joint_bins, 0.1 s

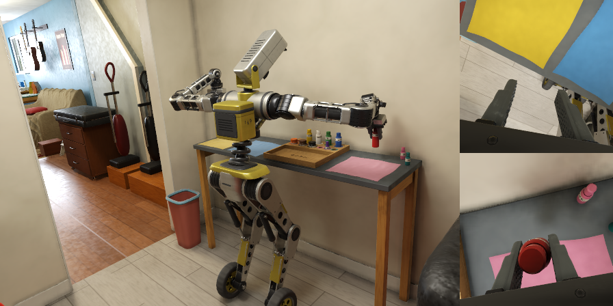R joints 54 80 -54 104 74 -69 25, 476 -420 123, 43 -1 -90, -1 -100 0, 31. L joints 99 102 -71 116 -79 116 -150, 259 466 252, 0 0 -100, 25 -97 0, 50. Torso joints 380. Base. Camera -1152 -1114 598, 65 70 -29, 71 -70 -9

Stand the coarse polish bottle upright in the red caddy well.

130 123 129 140 122 120 143 61 128 128 128 128 128 128 128 116 128 128 128 128
